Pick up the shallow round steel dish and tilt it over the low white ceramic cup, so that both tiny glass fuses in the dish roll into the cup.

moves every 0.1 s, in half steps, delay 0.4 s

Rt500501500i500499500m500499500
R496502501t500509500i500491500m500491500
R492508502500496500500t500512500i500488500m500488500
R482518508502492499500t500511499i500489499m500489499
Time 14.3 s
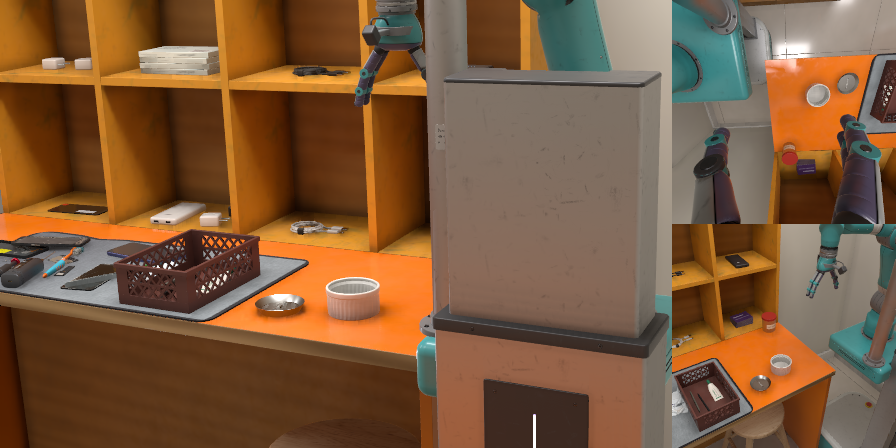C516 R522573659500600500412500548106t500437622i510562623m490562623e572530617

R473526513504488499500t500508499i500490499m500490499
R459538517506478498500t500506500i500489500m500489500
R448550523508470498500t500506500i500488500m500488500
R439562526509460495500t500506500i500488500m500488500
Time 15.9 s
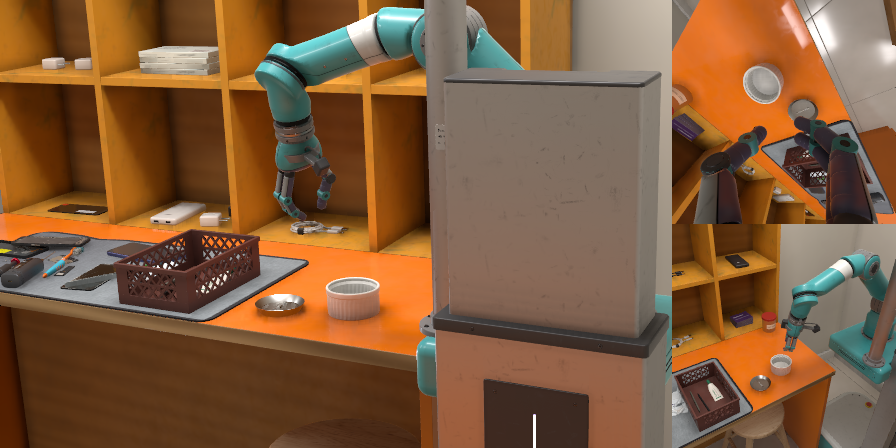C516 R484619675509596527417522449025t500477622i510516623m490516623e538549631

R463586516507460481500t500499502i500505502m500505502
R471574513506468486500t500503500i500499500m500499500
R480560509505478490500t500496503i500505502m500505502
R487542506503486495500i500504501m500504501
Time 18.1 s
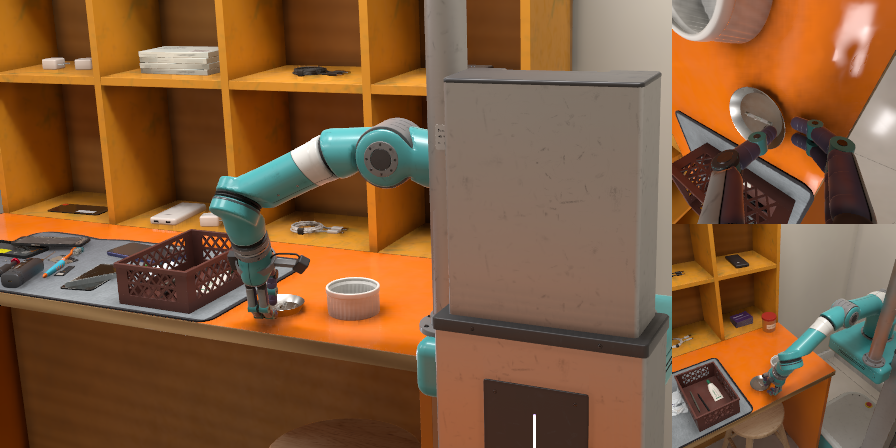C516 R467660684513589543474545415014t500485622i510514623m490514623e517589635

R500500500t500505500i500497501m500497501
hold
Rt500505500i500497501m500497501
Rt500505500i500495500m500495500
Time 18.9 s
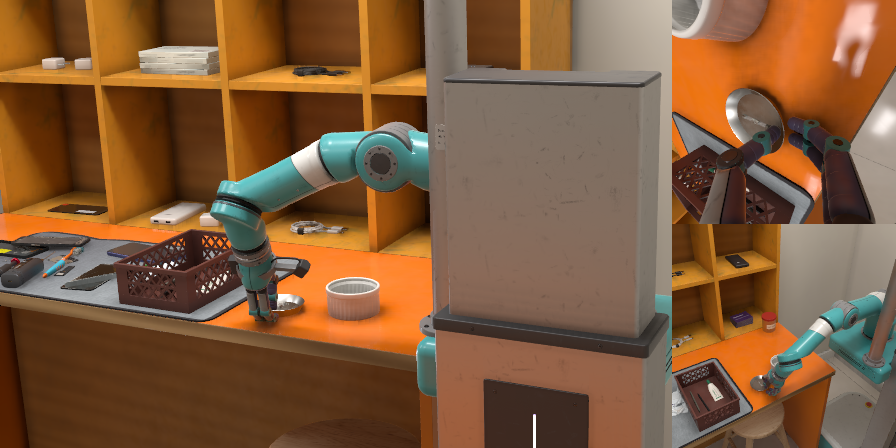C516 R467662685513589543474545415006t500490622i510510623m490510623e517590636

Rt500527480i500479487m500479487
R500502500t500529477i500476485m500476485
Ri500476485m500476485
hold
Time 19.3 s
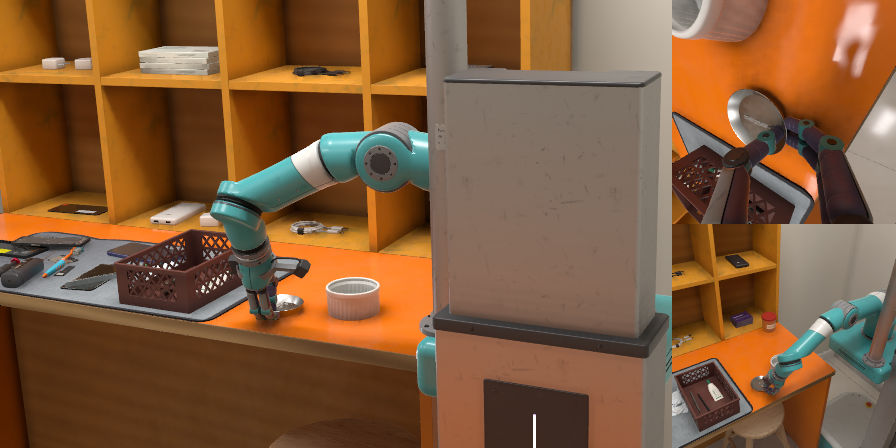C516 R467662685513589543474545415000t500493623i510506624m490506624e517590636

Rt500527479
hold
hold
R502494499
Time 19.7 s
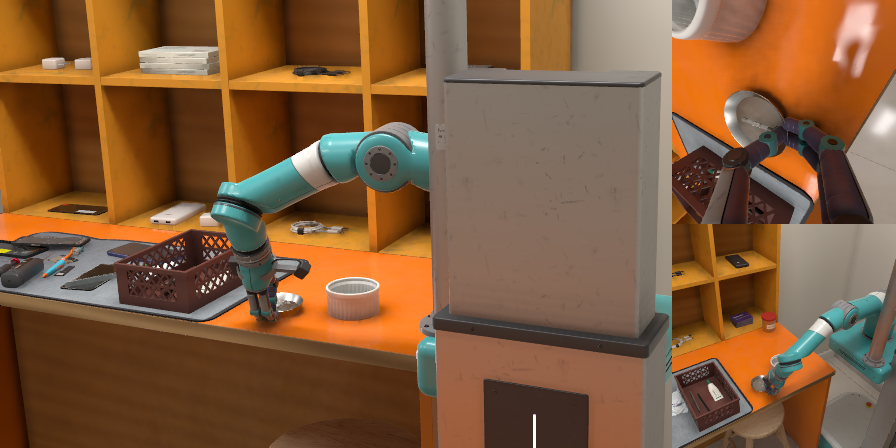C516 R468662685513589543474545415000t500496620i510505622m490505622e517590636

R503486501499500498500
R506474500499496496500
R515464500496494495500
R525454500494488494500
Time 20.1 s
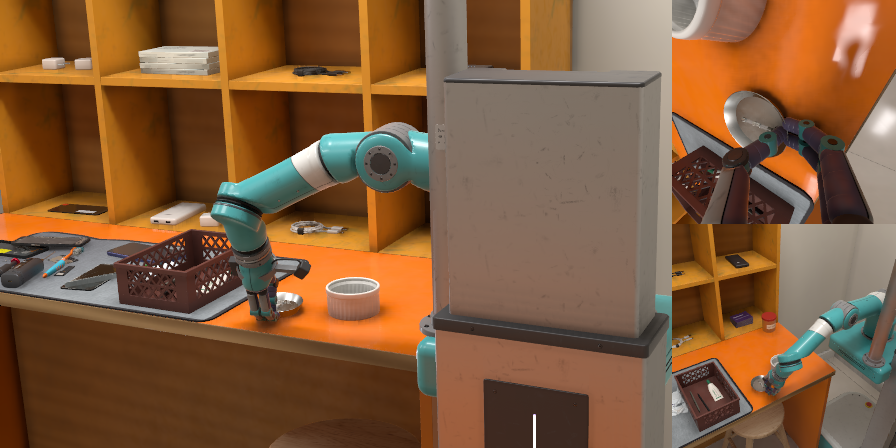C516 R468662685513589543474545415000t500496620i510505622m490505622e517590636

R534452502493482492500
R543456503493476490500t500526481i500475484m500475484
R550460505492470488500
R552466505496468487500
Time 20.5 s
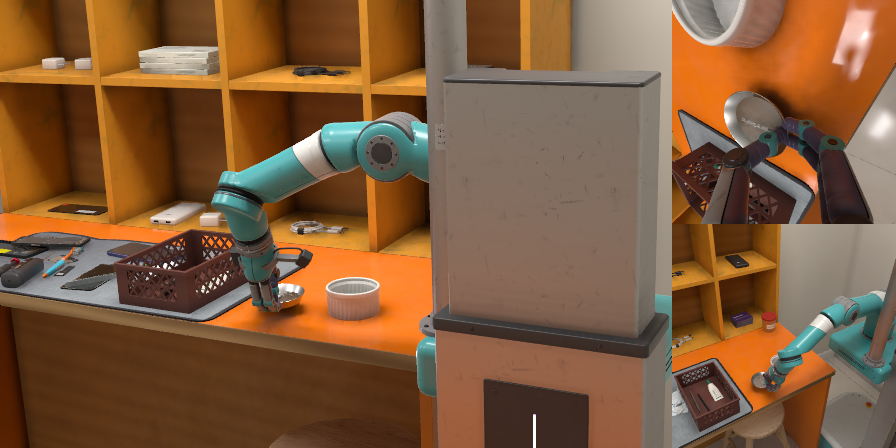C516 R469658685514589543477545414000t500497620i510505622m490505622e518585636

R552474505500468485500
R552480505499466484500
R552484507501466483500t500524483i500474483m500474483
R550486507503468484500
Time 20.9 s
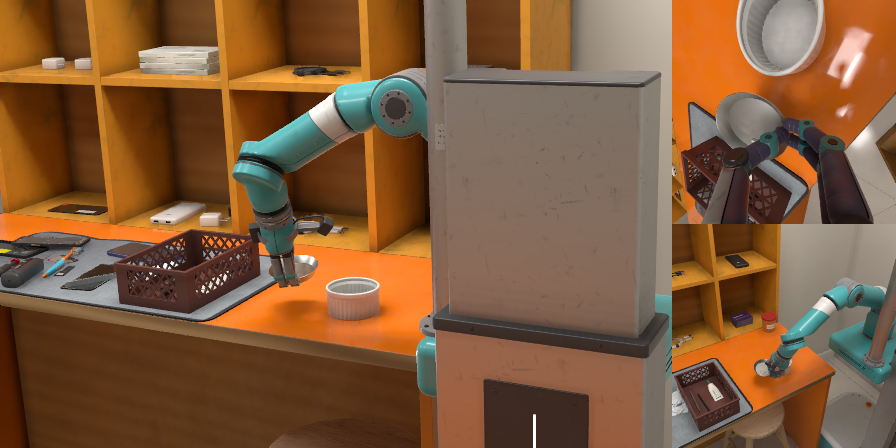C516 R478648686513591540497541409000t500498619i510506623m490506623e525569636

R550490505503470484500
R550492505505470482500
R548494506509470481500
R547498504510470480500
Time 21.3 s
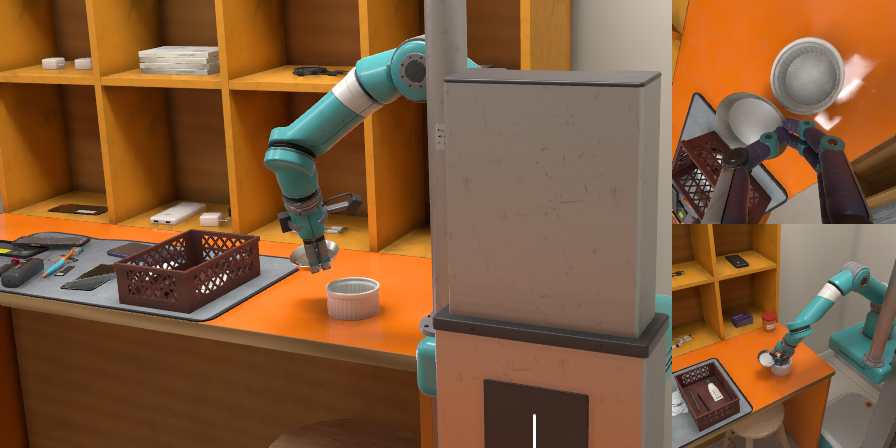C516 R490643687512589543525539412000t500498619i510506623m490506623e532558635

R547500502512472477500
R546502500514478477500
R541504498514482477500
R533504498514484479500
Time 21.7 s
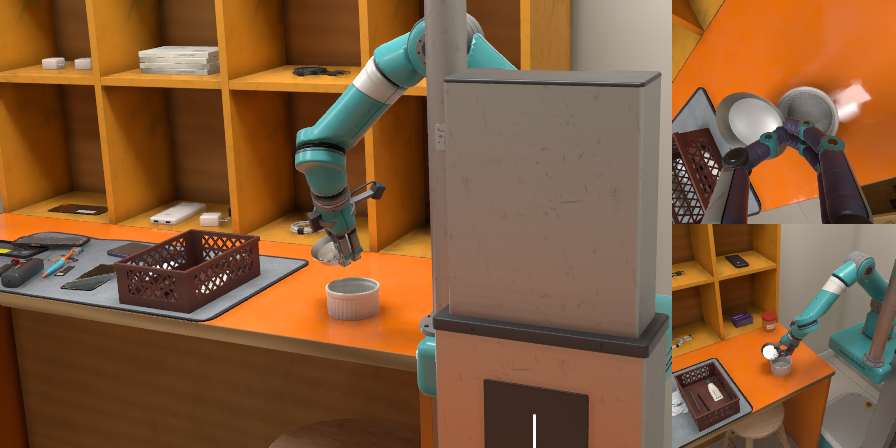C516 R500641688512586550550538422000t500498619i510506623m490506623e538551634

R526504496515490481500
R521506493512494484500
R515506495508498487500t500524484i500473482m500473482
R510504497508500491500
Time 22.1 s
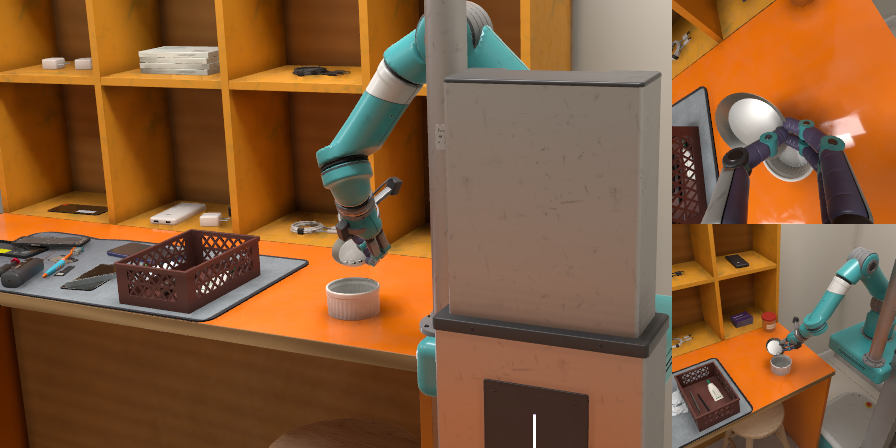C516 R510641689516578560569534437000t500498619i510506623m490506623e540548632

R506502498505500494500
hold
hold
hold
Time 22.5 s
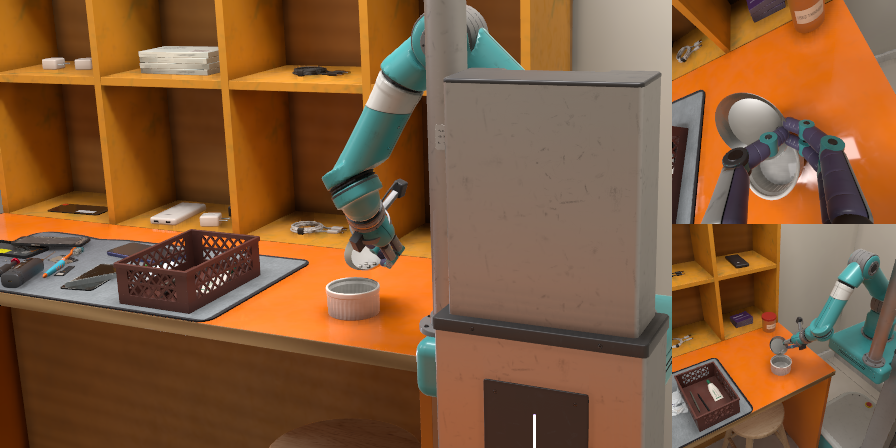C516 R515642688522570568577531444000t500498619i510506623m490506623e538550631

R499500498501500497500
R499498498505502494500
R497498497505504488500
R494500495505506484500t500523485
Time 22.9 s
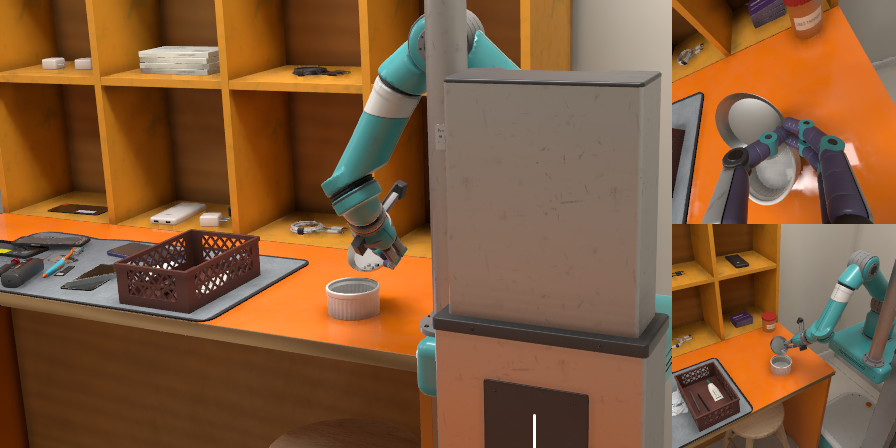C516 R516642688523568569578530445000t500497620i510506623m490506623e537550631

R491502497504510480500
R490502495504512478500
R491504492504512478500
R491506492506512479500
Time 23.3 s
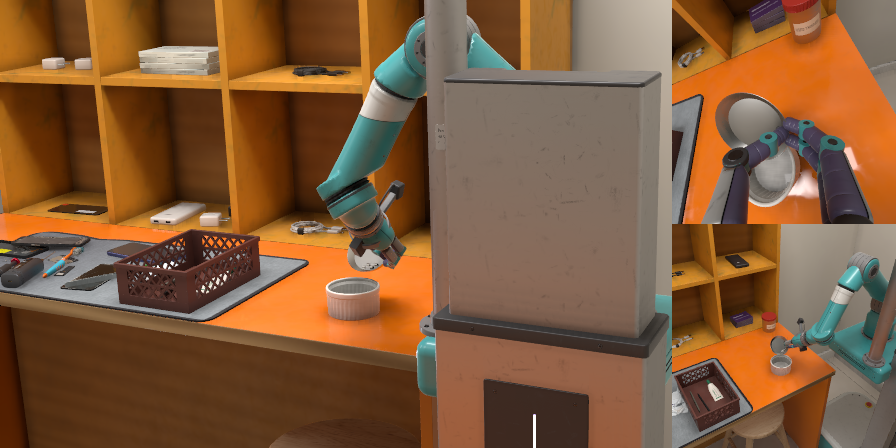C516 R516642687528565570578527444000t500497620i510506623m490506623e535552630

R490506495510510478500
R489506493512508479500
R491504492515504481500
R494502494515500481500
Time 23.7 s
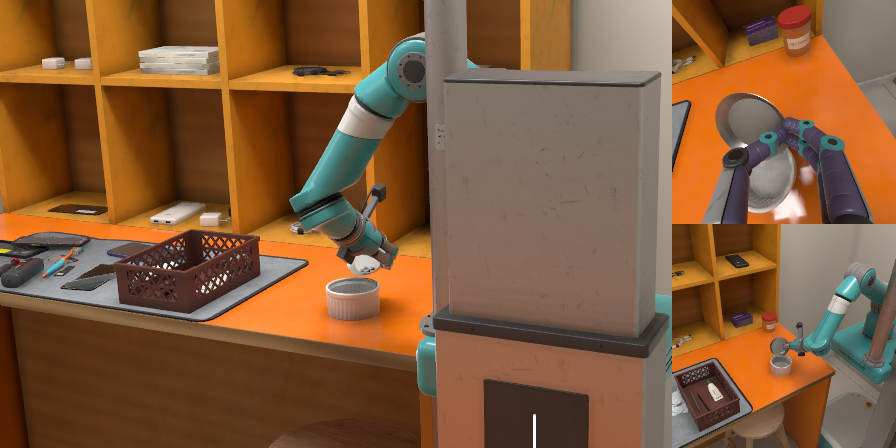C516 R514642686543558569577516438000t500497620i510506623m490506623e529559630

R492500494515500481500
R492498494517500480500i500473481m500472481
R494498494516498478500
R494500494516498478500
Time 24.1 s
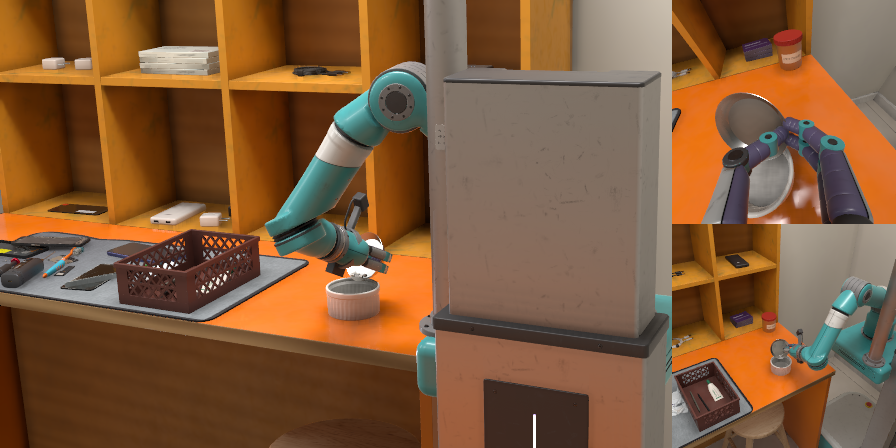C516 R512643685556544571575510435000t500497620i510506623m490506623e522569629

R492500496515500483500
R494500495514500483500
R497502497510500486500
R497502499506500492500t500522486
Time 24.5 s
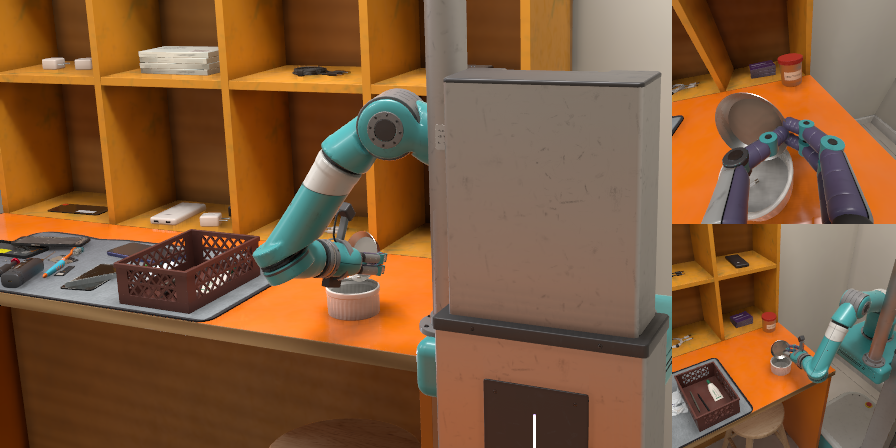C516 R511643683561526575577505436000t500497620i510506623m490506623e518578628

R497500499503500497500
hold
hold
R503500501
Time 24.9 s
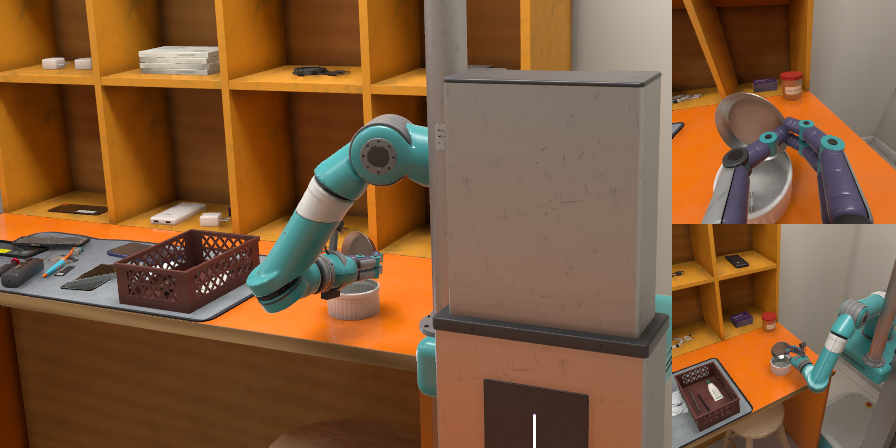C516 R509642682563511577577502436000t500497620i510506623m490506623e515586627

hold
R500498500
R498496501499500503500
R499492503495502506500
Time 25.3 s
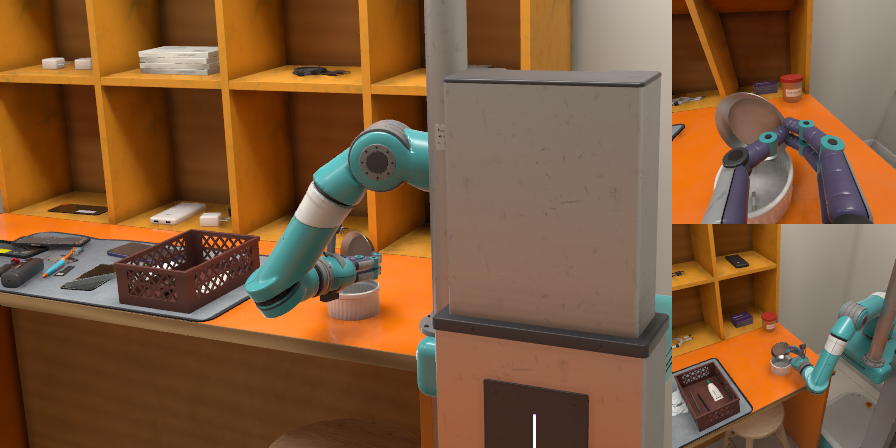C516 R509643682563509577577502436000t500497620i510506623m490506623e515587627

R497488503491504511500
R493484504486508517500
R490482507483512524500
R488484510480514531500
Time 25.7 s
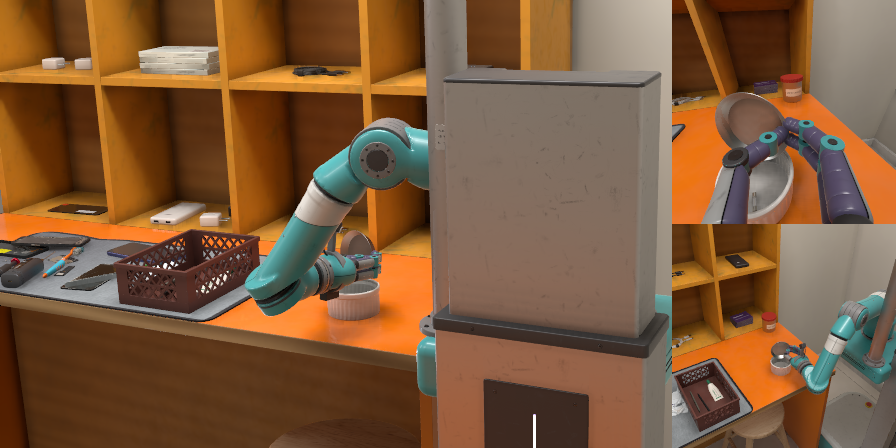C516 R509642682563510577577502436000t500497620i510506623m490506623e515587627

R487486511478516536500t500522487i500472480m500472480
R484488509477518539500
R483492507477518541500
R482494508478520543500
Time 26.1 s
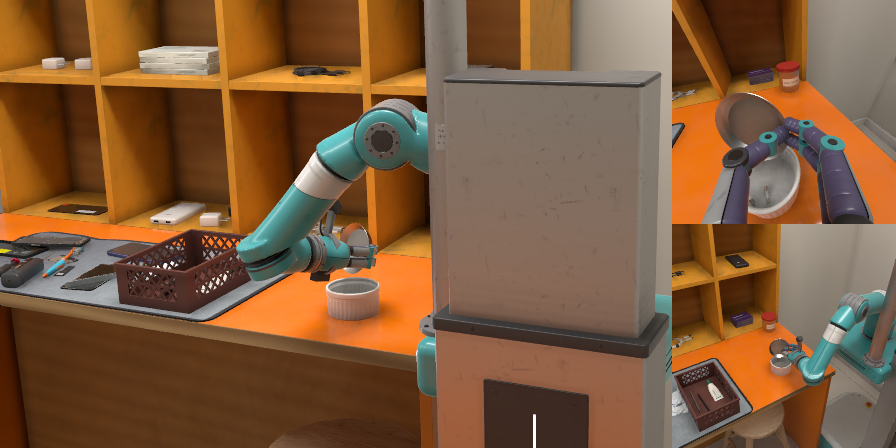C516 R507639684566528570571506430000t500497620i510506623m490506623e517581628

R479498507480520542500
R477502505482522543500
R474506504485522545500
R471508503487524544500
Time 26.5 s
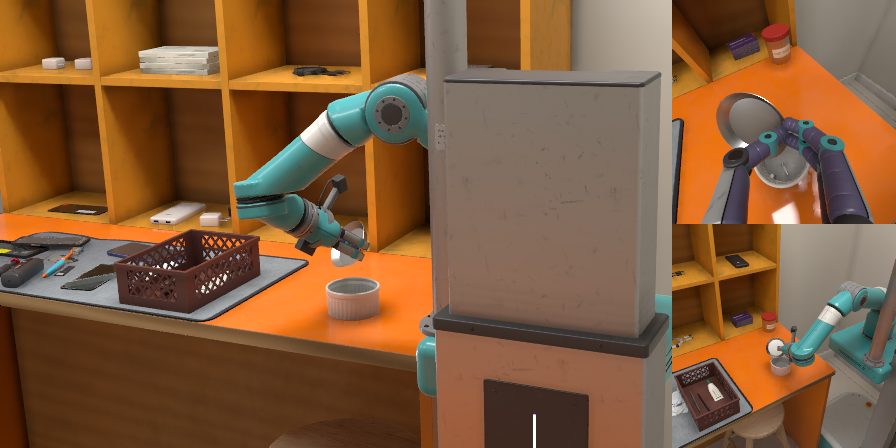C516 R504638685561558554558513420000t500497620i510505623m490505623e521573632

R467510502489526543500
R462514499490526543500
R457518497494528542500
R451522499498532540500
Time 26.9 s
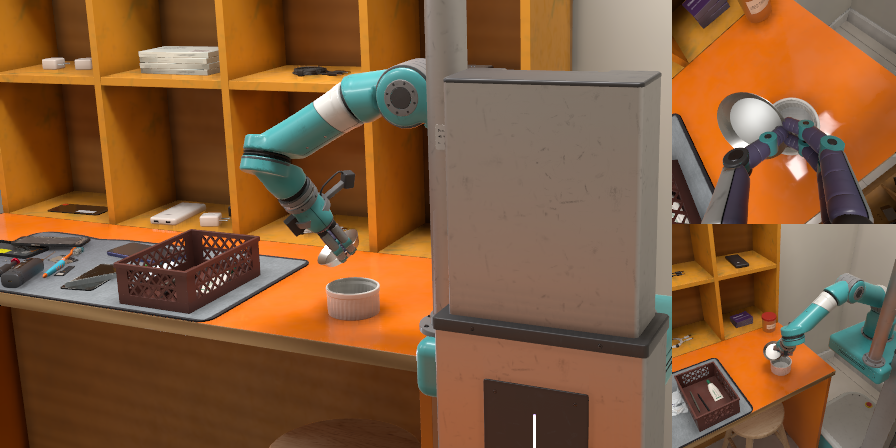C516 R498639686545582536538518410000t500497621i510505623m490505623e526568637

R442530497501534537500
R434538498503536535500
R430548497505536528500
R435556500505532517500
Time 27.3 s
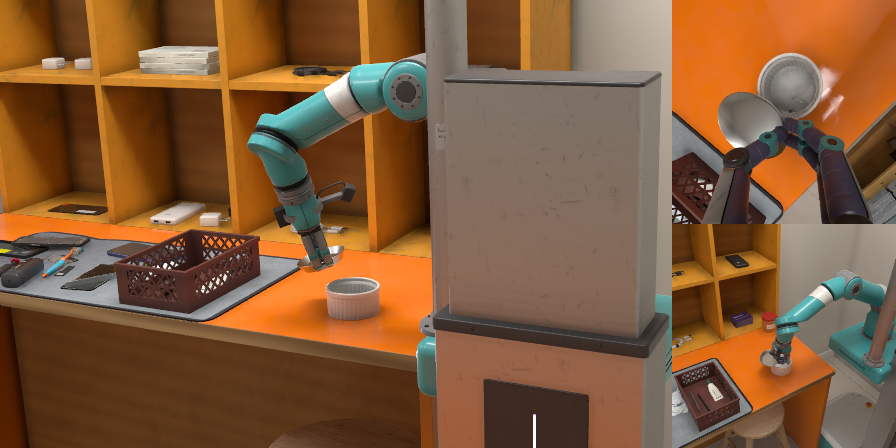C516 R488643685523594523512521403000t500497621i510505623m490505623e528567640

R452556500503522510500
R470552499502512506500
R485540500
R494526500
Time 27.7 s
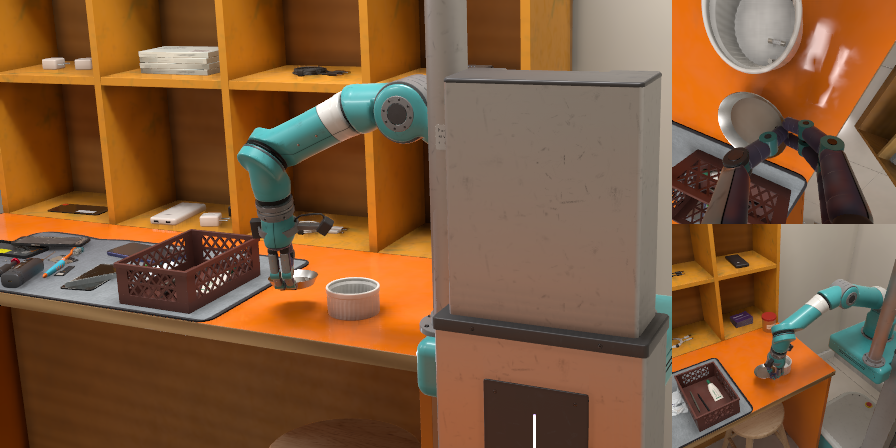C516 R474652685508597522480523405000t500497621i510505623m490505623e525574641

R498512501500500500500
hold
hold
R499502498t500517491i500478486m500478486
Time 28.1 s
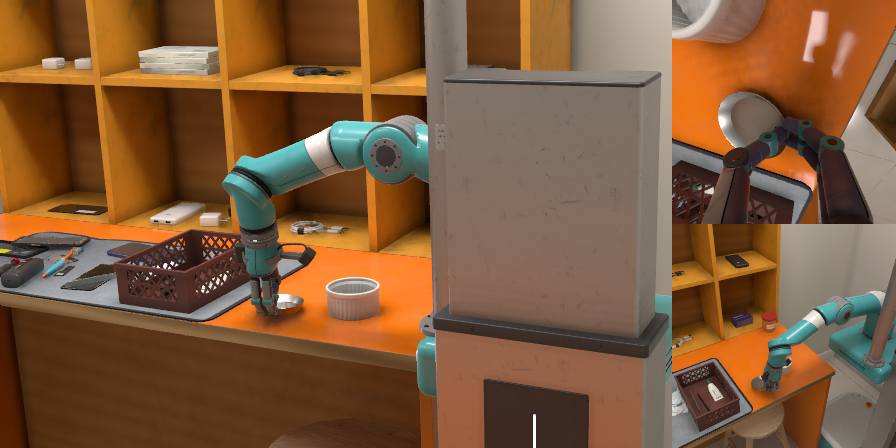C516 R468662685506597522472523407000t500497621i510505623m490505623e520589642

Rt500506497i500492496m500492496
R499500496t500499500i500501500m500501500
Rt500498500i500502500m500502500
R501498497t500497500i500503500m500503500
R501494497t500496500i500503500m500503500
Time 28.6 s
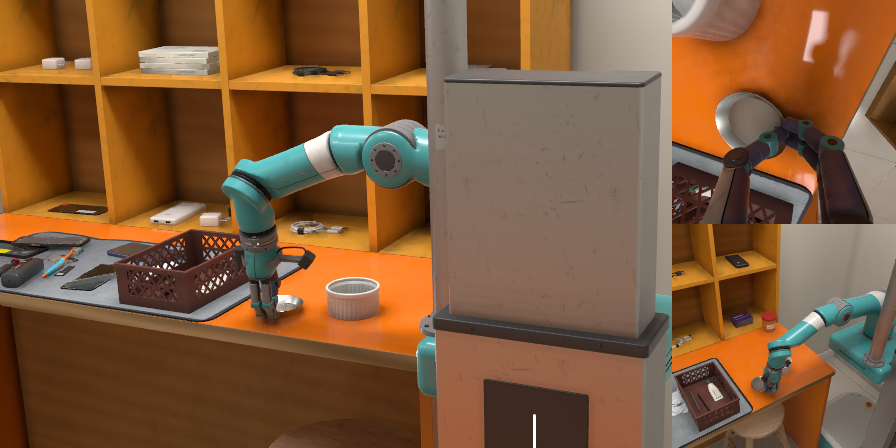C516 R468662685506597522472523407000t500496621i510505623m490505623e520590642

R499492498t500490501i500508500m500508500
R499490498t500494501i500504500m500504500
R498484492t500491501i500508500m500508500
R495474485t500496500i500504500m500504500
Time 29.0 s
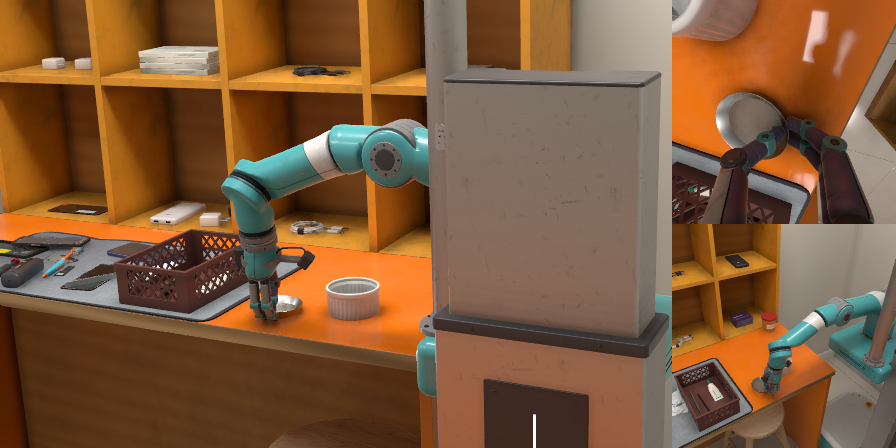C516 R468662684506597522472523407000t500494621i510508623m490508623e520590641

R493458477t500488500i500511500m500511500
R494442473t500496500i500503500m500503500
R493430471t500490500i500510500m500510500
R494426473t500496500i500504500m500504500
